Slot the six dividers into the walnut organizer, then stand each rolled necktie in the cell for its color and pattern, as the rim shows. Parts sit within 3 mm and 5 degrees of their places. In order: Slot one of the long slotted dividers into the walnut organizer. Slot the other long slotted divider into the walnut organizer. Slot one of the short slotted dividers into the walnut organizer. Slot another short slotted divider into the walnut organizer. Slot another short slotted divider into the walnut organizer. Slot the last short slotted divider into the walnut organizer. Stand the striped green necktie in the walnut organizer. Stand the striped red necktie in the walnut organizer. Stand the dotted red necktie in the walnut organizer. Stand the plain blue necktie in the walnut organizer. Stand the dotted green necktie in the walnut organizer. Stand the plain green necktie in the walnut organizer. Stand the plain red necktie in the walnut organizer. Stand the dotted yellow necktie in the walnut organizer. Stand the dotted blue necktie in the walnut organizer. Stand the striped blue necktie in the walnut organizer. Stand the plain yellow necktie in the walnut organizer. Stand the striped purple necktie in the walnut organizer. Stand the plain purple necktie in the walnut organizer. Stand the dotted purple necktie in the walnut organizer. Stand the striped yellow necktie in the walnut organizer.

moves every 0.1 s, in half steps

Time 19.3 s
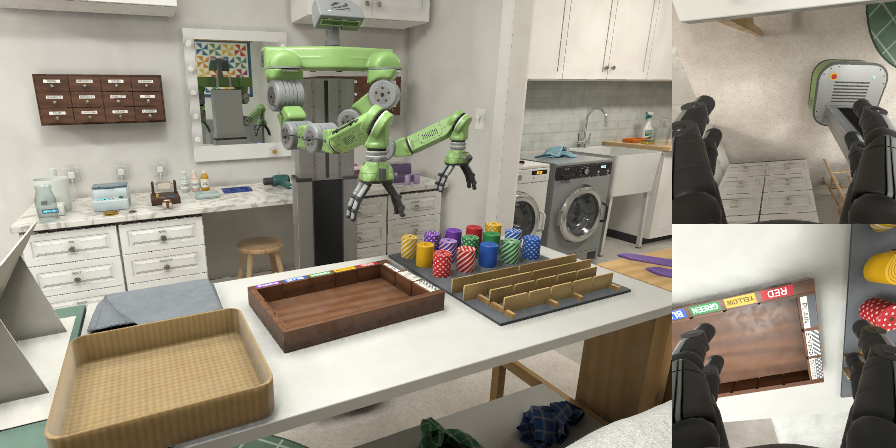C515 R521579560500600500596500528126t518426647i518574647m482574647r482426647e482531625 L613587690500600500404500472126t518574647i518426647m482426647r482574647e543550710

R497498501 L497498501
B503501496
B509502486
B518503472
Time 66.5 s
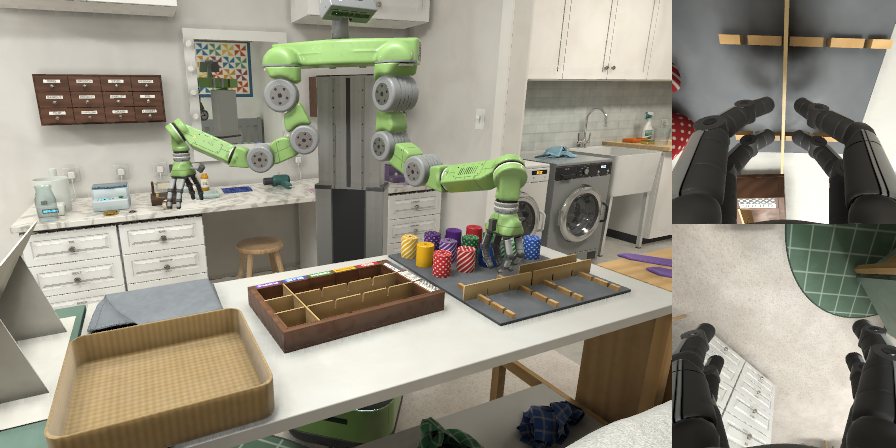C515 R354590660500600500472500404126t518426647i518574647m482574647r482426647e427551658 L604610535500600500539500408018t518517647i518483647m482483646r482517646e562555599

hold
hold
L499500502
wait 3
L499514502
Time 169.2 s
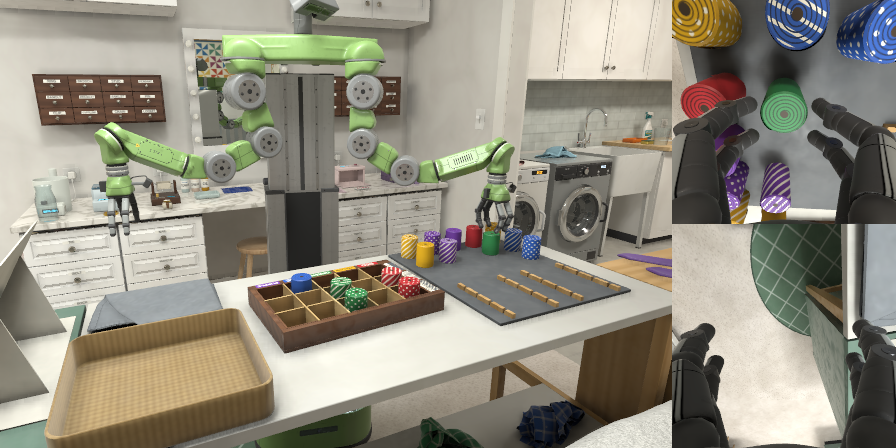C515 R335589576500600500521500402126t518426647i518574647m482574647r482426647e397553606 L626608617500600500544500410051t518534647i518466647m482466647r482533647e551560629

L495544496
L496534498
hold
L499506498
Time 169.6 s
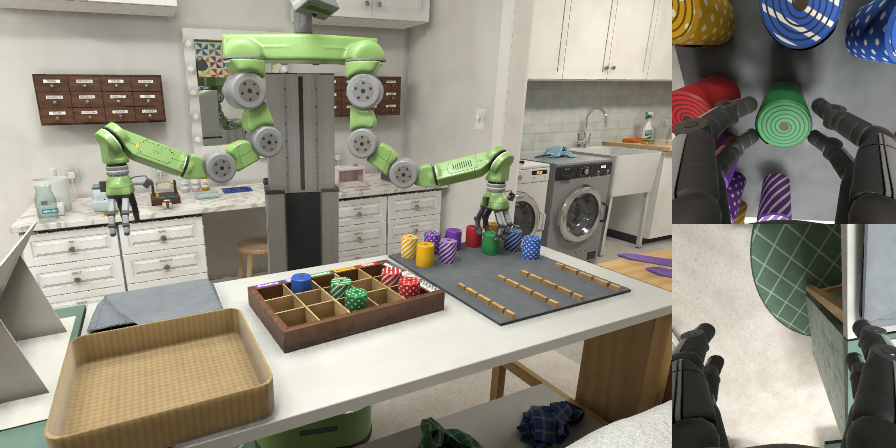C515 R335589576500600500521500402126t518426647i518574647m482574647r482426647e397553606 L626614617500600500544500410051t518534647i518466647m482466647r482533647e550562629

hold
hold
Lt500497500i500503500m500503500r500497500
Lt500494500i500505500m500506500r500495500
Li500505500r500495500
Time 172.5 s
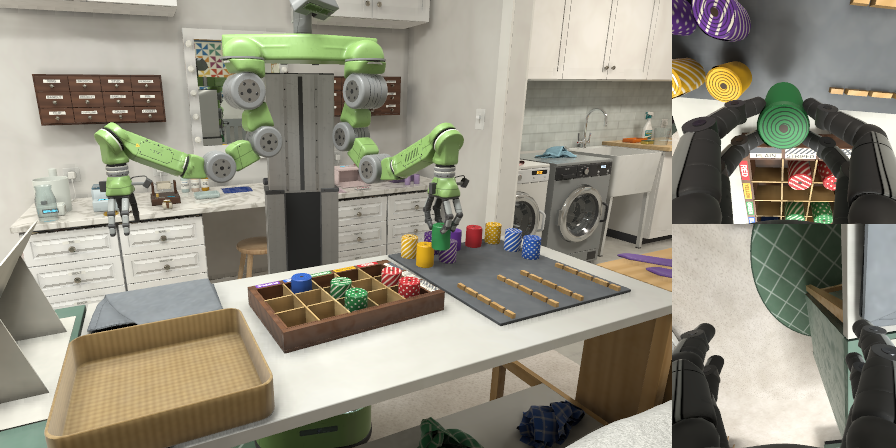C515 R335589576500600500521500402126t518426647i518574647m482574647r482426647e397553606 L568592567501600500544500410034t519524646i518475646m482474646r482525646e526558622

L405502441
L403502442
L400504446
L400504449
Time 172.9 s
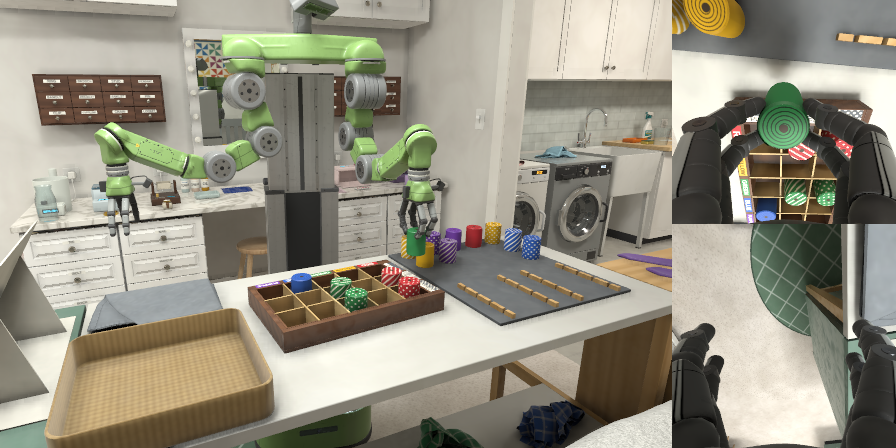C515 R335589576500600500521500402126t518426647i518574647m482574647r482426647e397553606 L548592556501600500544500410033t519524646i518475646m482474646r482525646e522558620

L400502453
L399504456
L397504457
L397504460
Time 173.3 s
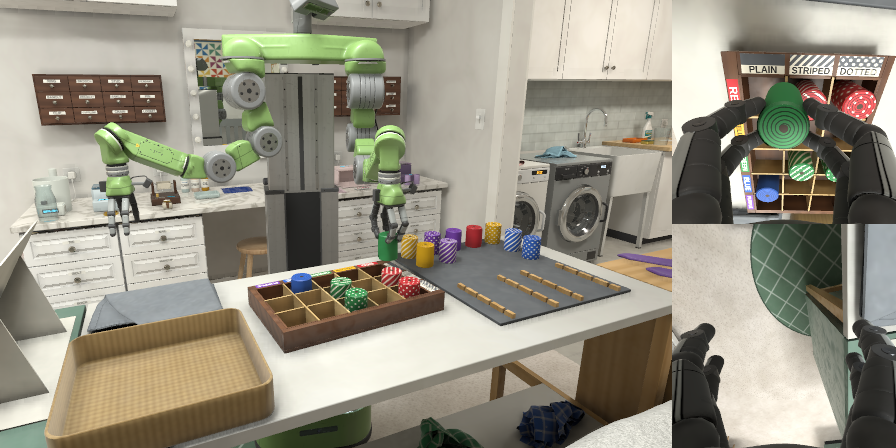C515 R335589576500600500521500402126t518426647i518574647m482574647r482426647e398553606 L526592547501600500544500410033t519524646i518475646m482474646r482525646e518558616

L396504462
L395504465
L393504466
L394504471
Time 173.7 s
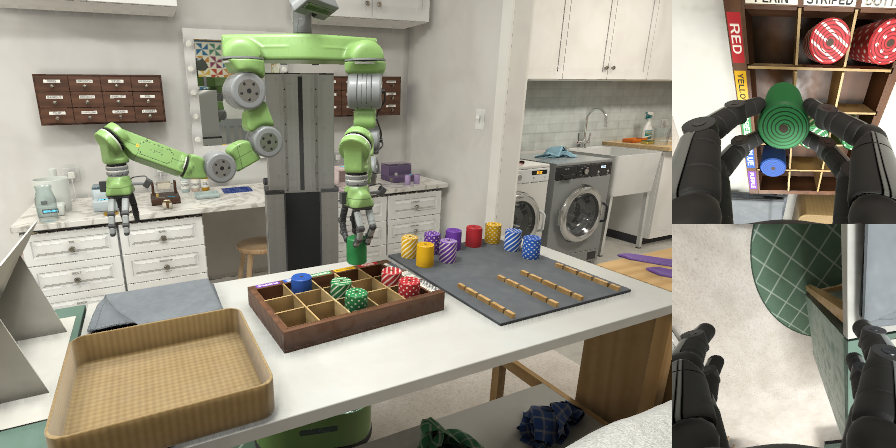C515 R335589576500600500521500402126t518426647i518574647m482574647r482426647e398553606 L504592541501600500544500410033t519524646i518475646m482474646r482525646e513557609

L398510475
L407516477
L435524482
L466526489
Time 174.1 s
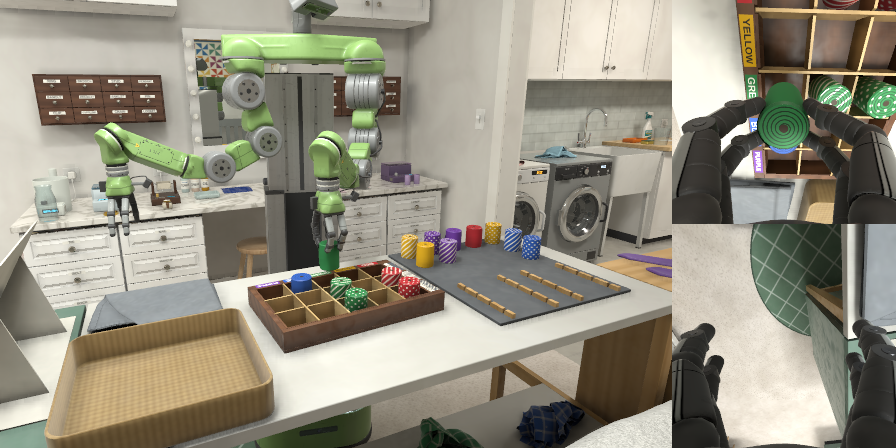C515 R335589576500600500521500402126t518426647i518574647m482574647r482426647e398553606 L487595537501600501544500410033t519524646i518475646m482474646r482525646e506559603

L487520494
hold
hold
hold
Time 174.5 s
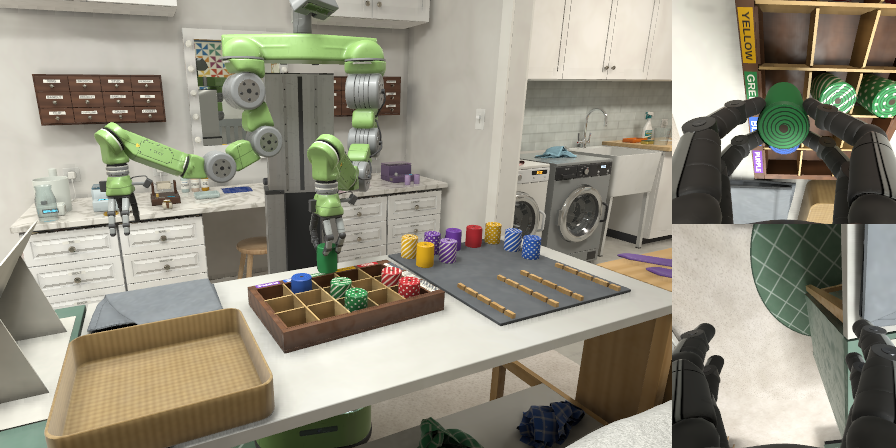C515 R335589576500600500521500402126t518426647i518574647m482574647r482426647e398553606 L487596537500600500544500410033t519524646i518475646m482474646r482525646e506561603

L500530496
L502558495e512526530
L502578496
L501580497
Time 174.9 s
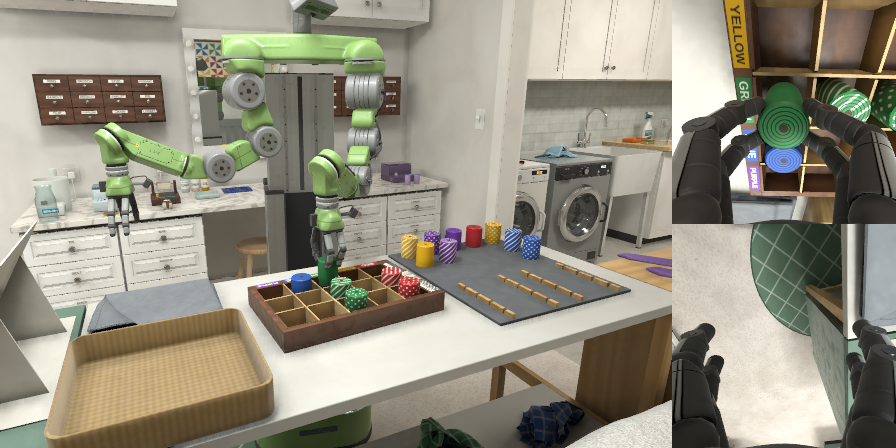C515 R335589576500600500521500402126t518426647i518574647m482574647r482426647e398553606 L487608537500600501544501410033t519524646i518475646m482474646r482525646e506565605

L498564497
L498540497
L498520497
hold
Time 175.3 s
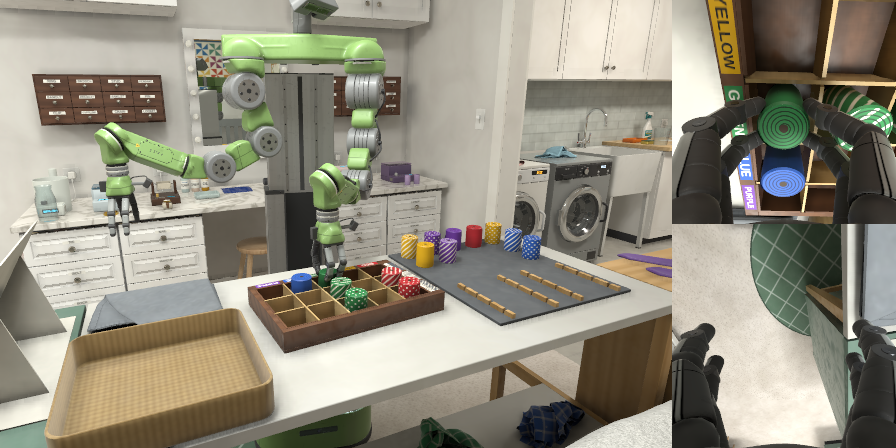C515 R335589576500600500521500402126t518426647i518574647m482574647r482426647e398553606 L487615537500600500544500410033t519524646i518475646m482474646r482525646e507568606

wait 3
L498506497
L498508497
hold
hold
Lt500496499i500506498m500507498r500493498
Lt500499500i500500501m500500501r500499500
Lt500501500i500499500m500499500r500501500
Lt500502500i500499500m500499500r500502500
L498508497t500502500i500498500m500498500r500502500
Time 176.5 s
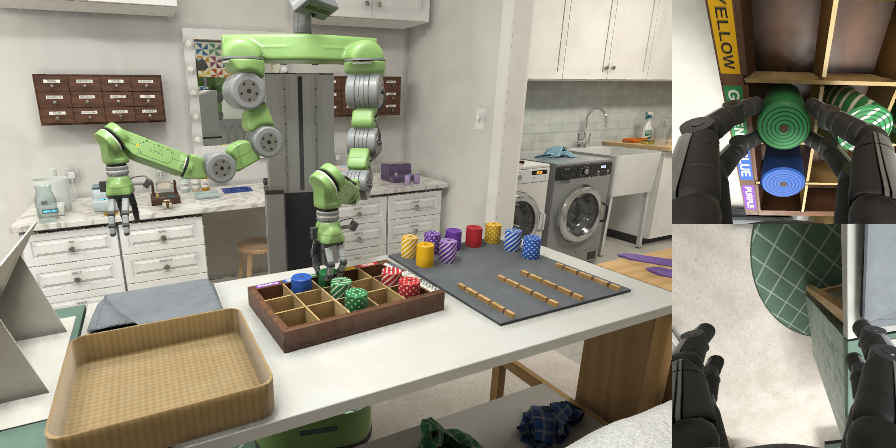C515 R335589576500600500521500402126t518426647i518574647m482574647r482426647e398553606 L487615537500600500544500410038t519527646i518473646m482472646r482527646e507568606

Lt500502500i500498500m500498500r500502500
Lt500506500i500494500m500494500r500506500
Lt500507500i500494500
Lt500504500m500497500
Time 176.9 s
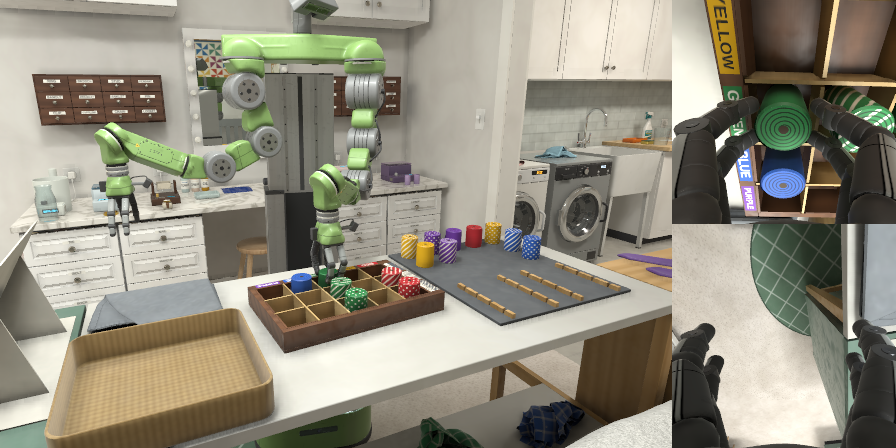C515 R335589576500600500521500402126t518426647i518574647m482574647r482426647e398553606 L487615537500600500544500410050t519533646i518468646m482467646r482533646e507568606

Lm500499500r500501500
L498492497
L498468497
L520454498
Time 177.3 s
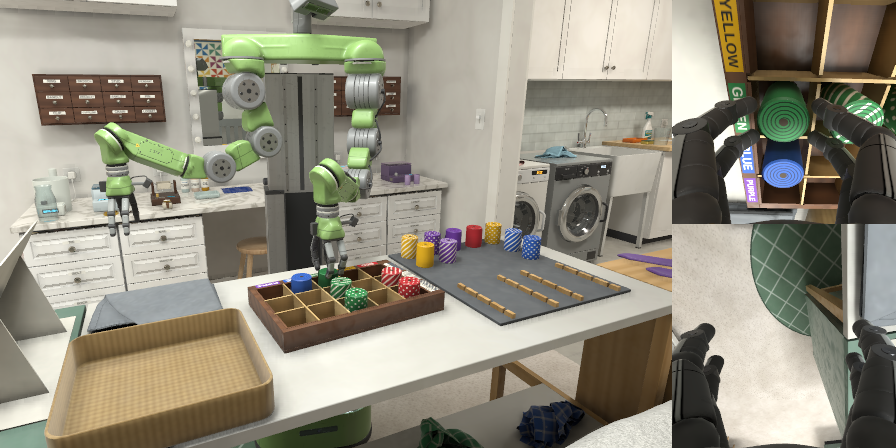C515 R335589576500600500521500402126t518426647i518574647m482574647r482426647e398553606 L487612537500600500544500410051t519533646i518466646m482467646r482533646e507567606

L558460501
L590476504
L603492508
L606502513
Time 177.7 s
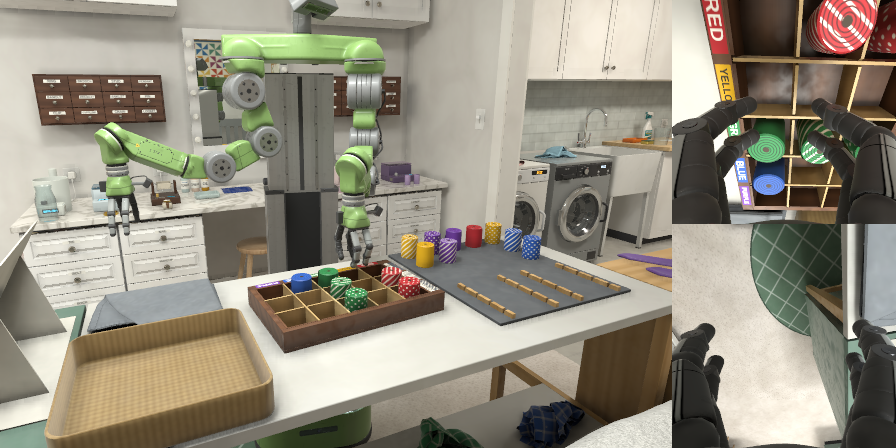C515 R335589576500600500521500402126t518426647i518574647m482574647r482426647e398553606 L504605539499600500544500410051t519533646i518466646m482467646r482533646e512566609

L606506516
L603506520
L603504524
L602504530
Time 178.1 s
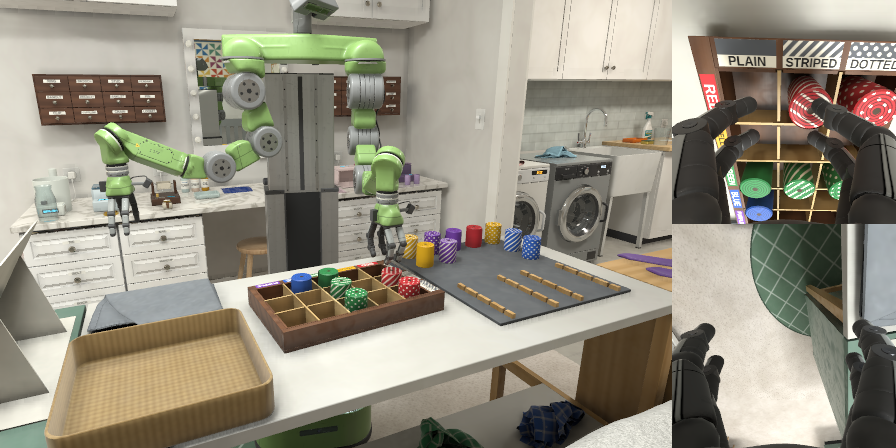C515 R335589576500600500521500402126t518426647i518574647m482574647r482426647e397553606 L529605545499600500544500410051t519533646i518466646m482467646r482533646e518565614

L601504532
L599504536
L599504541
L597504546
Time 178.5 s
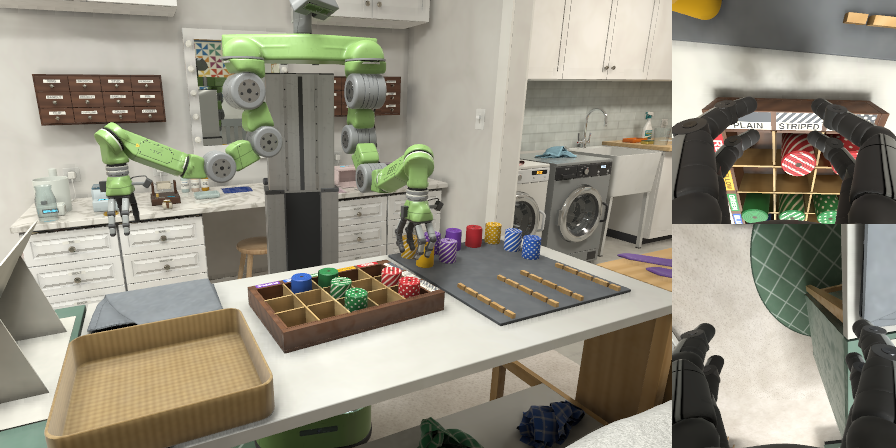C515 R335589576500600500521500402126t518426647i518574647m482574647r482426647e397553606 L551605554499600500544500410051t519533646i518466646m482467646r482533646e522565619

L593504551
L591502554
L588504558
L586502562
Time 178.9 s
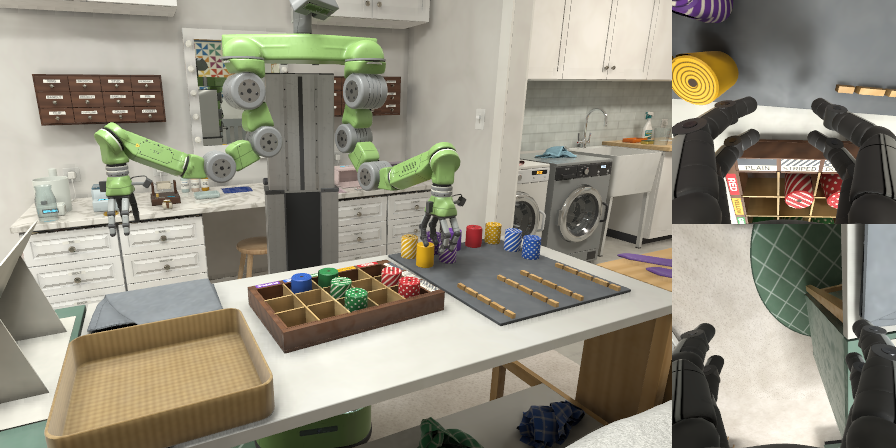C515 R335589576500600500521500402126t518426647i518574647m482574647r482426647e397553606 L568605565499600500544500410051t519533646i518466646m482467646r482533646e525564623

L581504567
L579502570
L575502575
L572502579
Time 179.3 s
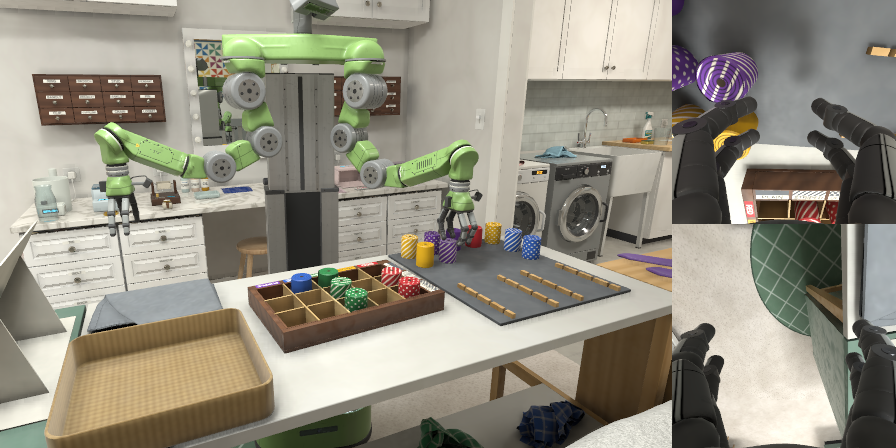C515 R335589576500600500521500402126t518426647i518574647m482574647r482426647e397553606 L587605582499600499544500410051t519533646i518466646m482467646r482533646e527562626

L567502582
L563502584
L560502586
L557500589
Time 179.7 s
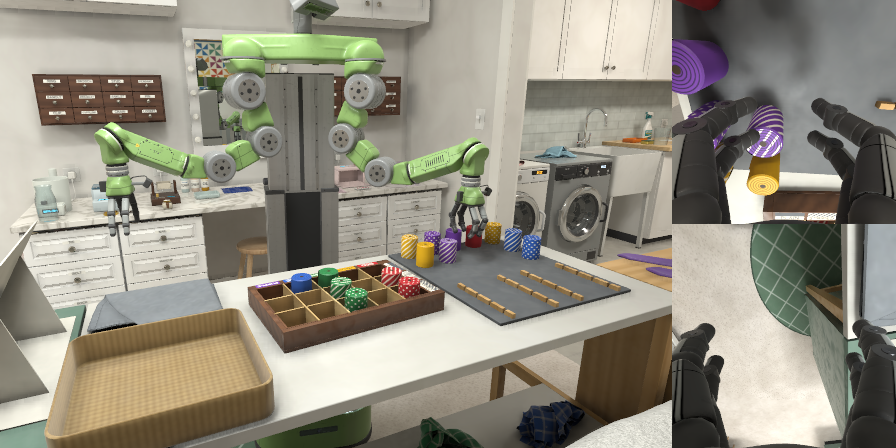C515 R335589576500600500521500402126t518426647i518574647m482574647r482426647e397553606 L601605601499600499544500410051t519533646i518466646m482467646r482533646e530561629

L554500591
L550500591
L544502594
L542502594
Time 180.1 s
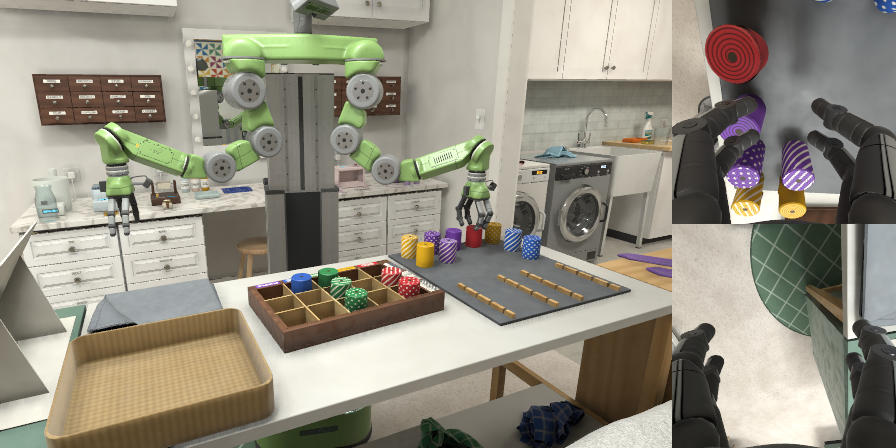C515 R335589576500600500521500402126t518426647i518574647m482574647r482426647e397553606 L611605622499600499544500410051t519533646i518466646m482467646r482533646e535560632

L538502591
L528502574
L517504550
L508504526
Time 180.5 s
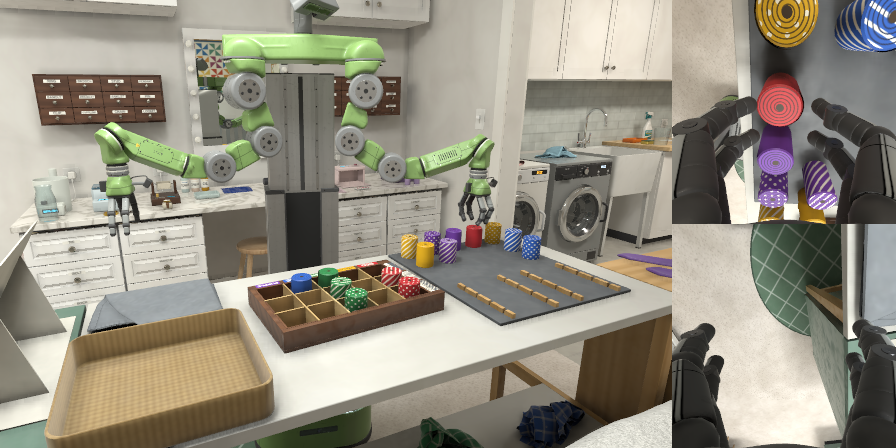C515 R335589576500600500521500402126t518426647i518574647m482574647r482426647e397553606 L617605636499600499544500410051t519533646i518466646m482467646r482533646e540558635

L502504508
hold
hold
hold
hold
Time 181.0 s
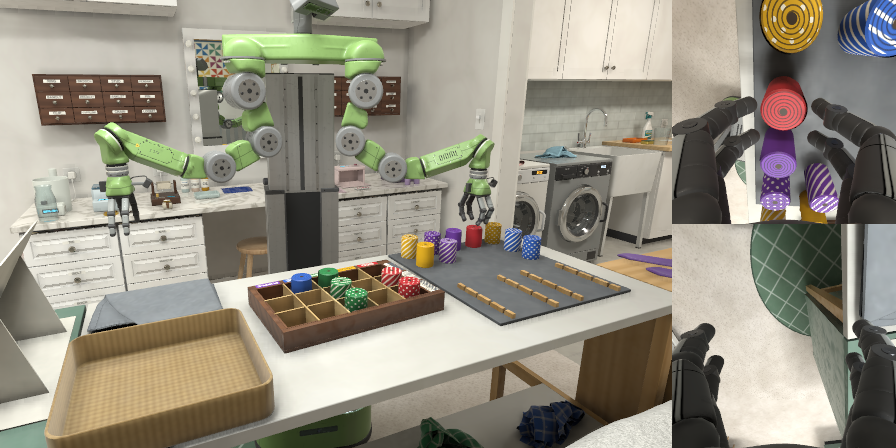C515 R335589576500600500521500402126t518426647i518574647m482574647r482426647e397553606 L617606637500600500544500410051t519533646i518466646m482467646r482533646e540558635

L496500498
L496498498
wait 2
L498500497
hold
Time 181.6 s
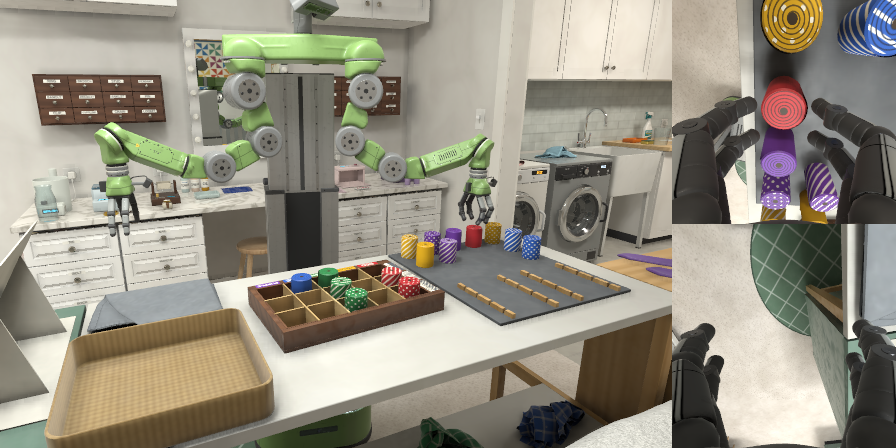C515 R335589576500600500521500402126t518426647i518574647m482574647r482426647e397553606 L617605637500600500544500410051t519533646i518466646m482467646r482533646e540558635

L498504497
L496522498
L496538498
L497540495
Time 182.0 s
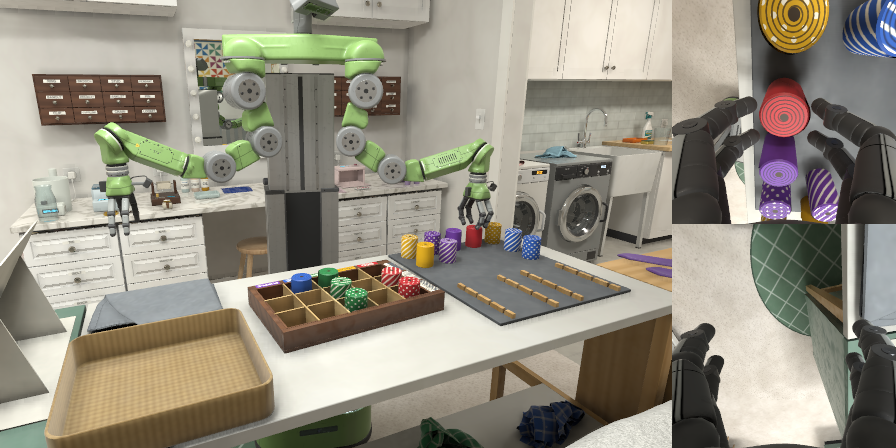C515 R335589576500600500521500402126t518426647i518574647m482574647r482426647e397553606 L617610637500600500544500410051t519533646i518466646m482467646r482533646e539560635

L498532497
L498518497
hold
hold
hold
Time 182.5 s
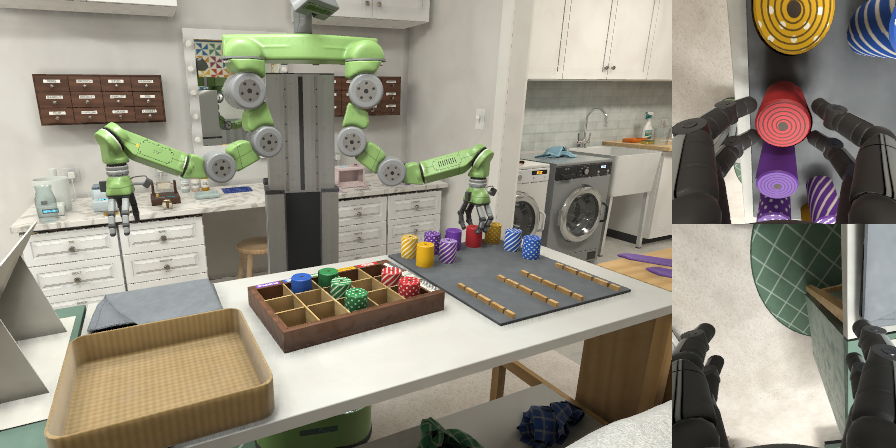C515 R335589576500600500521500402126t518426647i518574647m482574647r482426647e397553606 L617613637500600500544500410051t519533646i518466646m482467646r482533646e539561635

Lt500498500i500502500m500502500r500498500
L496502498t500496500i500504500m500505500r500496500
hold
Lt500496500i500504500m500505500r500496500
Lt500496500i500504500m500505500r500496500
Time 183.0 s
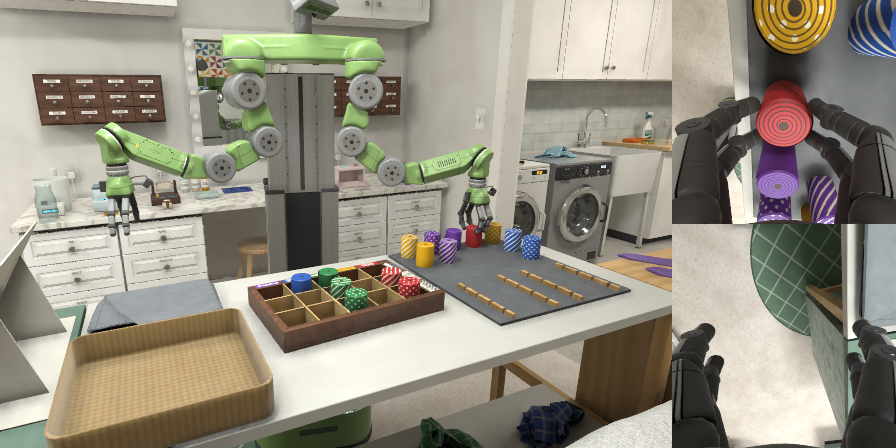C515 R335589576500600500521500402126t518426647i518574647m482574647r482426647e397553606 L617614637500600500544500410044t519529646i518470646m482471646r482530646e539562635

Lt500496500i500504500m500505500r500496500
Lt500501500i500499500m500499500r500496500
Lt500499500i500501500m500502500r500499500
Lt500495499i500507499m500507498r500494499
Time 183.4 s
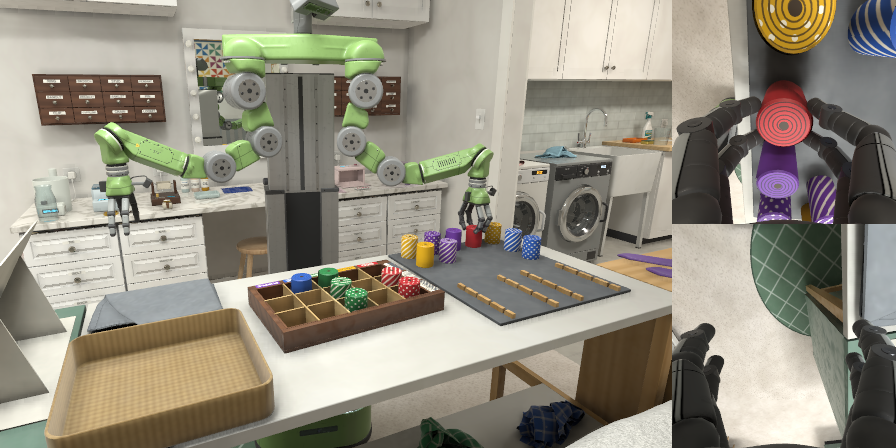C515 R335589576500600500521500402126t518426647i518574647m482574647r482426647e397553606 L617613637500600500544500410043t519529647i518470646m482472647r482527646e539562635

Lt500491498i500513497m500514496r500489497
L498496497t500490497i500515496m500515495r500486496
L498476497t500494499i500509498m500509498r500491498
L498450497
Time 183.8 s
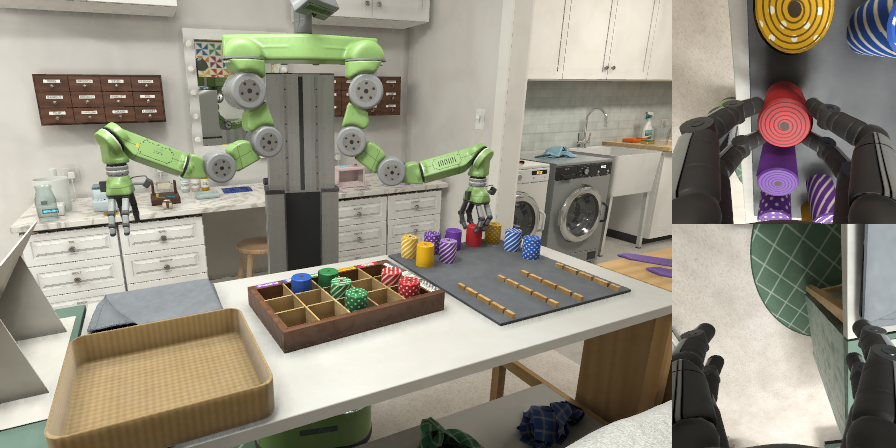C515 R335589576500600500521500402126t518426647i518574647m482574647r482426647e397553606 L617611637500600500544500410037t519527646i518474646m482475646r482526646e539561635

L495422491
L494410481t500494498m500509498r500491498
L489424449t500493498i500510498m500510498r500490498
L482450416t500492498i500511497m500512497r500488497
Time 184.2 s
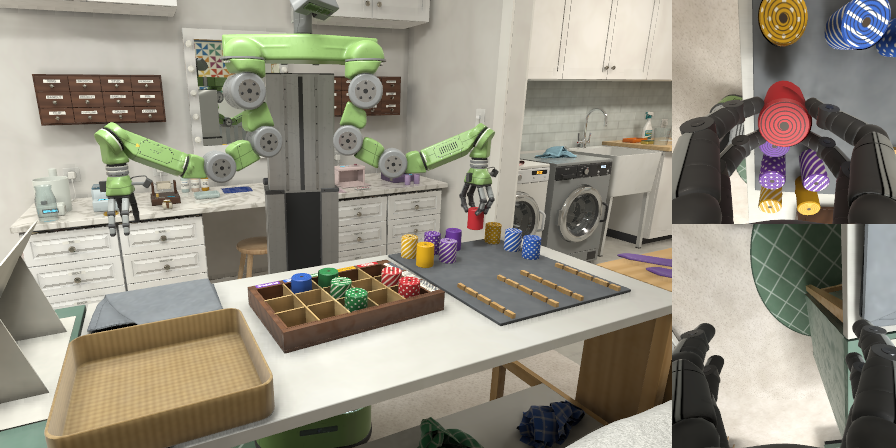C515 R335589576500600500521500402126t518426647i518574647m482574647r482426647e397553606 L616595633500600500544500410037t519526646i518474646m482475646r482525646e540554634

L476478396t500492498i500512497e503484480
L470494390e502494478
L464500392500500500500e498498480
Re520500514 L459502395e495496482
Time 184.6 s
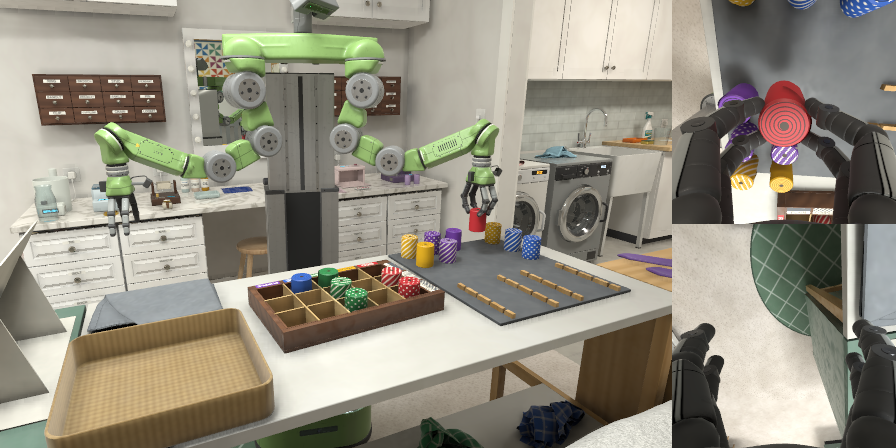C515 R335589576500600500521500402126t518426647i518574647m482574647r482426647e397553606 L611592613500600501544501410036t519526646i518474646m482476646r482525646e538552629

L454500398e495498482
L448502401e495506482
L441502405e489502485
Re520498514 L436502407e485494490
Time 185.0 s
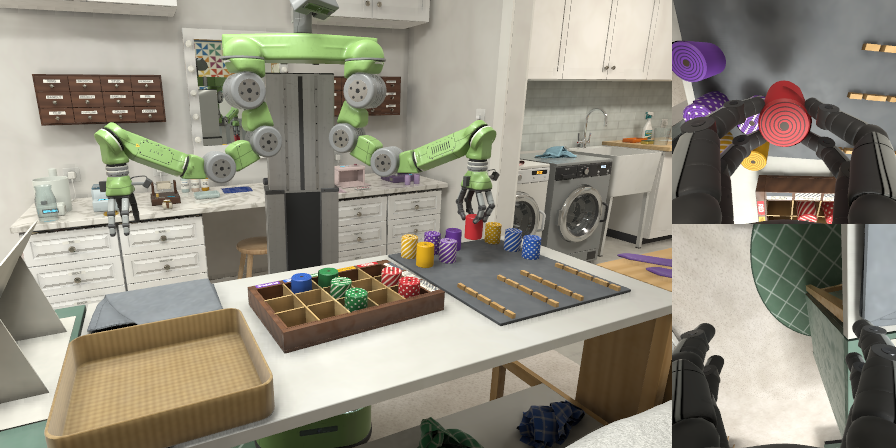C515 R335589576500600500521500402126t518426647i518574647m482574647r482426647e397553606 L600592590501600501544501410036t519526646i518474646m482476646r482525646e535552624

L430504413
L424502419
L416502425
L413502432
